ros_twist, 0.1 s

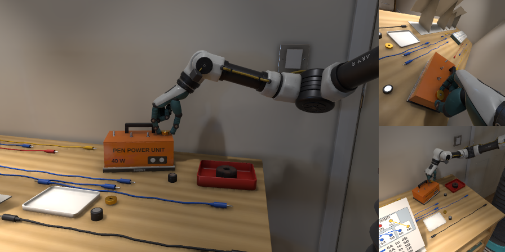R 493 -560 926, -1 -1 -100, 100 -4 -1, 15, tips 14 27 124, 15 68 126, 7 45 63, -10 43 56, -22 42 51. Base. Camera 454 262 1138, -4 -97 -23, -100 3 3

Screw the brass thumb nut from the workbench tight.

twist: {linear: {x: 0.004, y: -0.006, z: -0.002}, angular: {x: 0.03, y: -0.03, z: -0.03}}
gripper: {position: 0.013}
thumb: {thumb_x: 0.000, thumb_y: 0.000, thumb_z: 0.000}
index: {index_x: 0.000, index_y: 0.000, index_z: 0.000}
middle: {middle_x: 0.000, middle_y: 0.000, middle_z: 0.000}
ring: {ring_x: 0.000, ring_y: 0.000, ring_z: 0.000}
little: {little_x: 0.000, little_y: 0.000, little_z: 0.000}
cmd_vel: {linear: {x: 0.000, y: 0.000}, angular: {z: 0.00}}
